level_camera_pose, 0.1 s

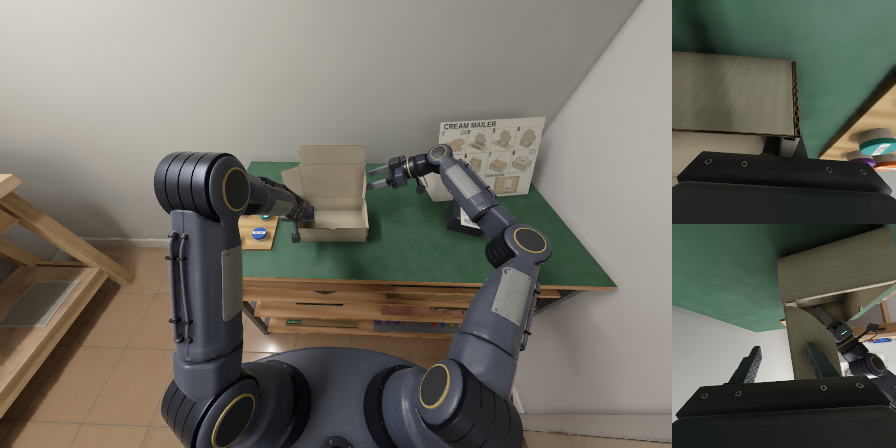R 122 493 620, -84 50 20, -24 0 -97, 65. L -124 629 556, 2 86 51, -100 1 3, 9. Base. Camera 655, 0 76 65, 100 0 0
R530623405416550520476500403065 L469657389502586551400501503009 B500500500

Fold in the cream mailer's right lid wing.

R521623405414550509489500401065 L470658389502586552400500504000
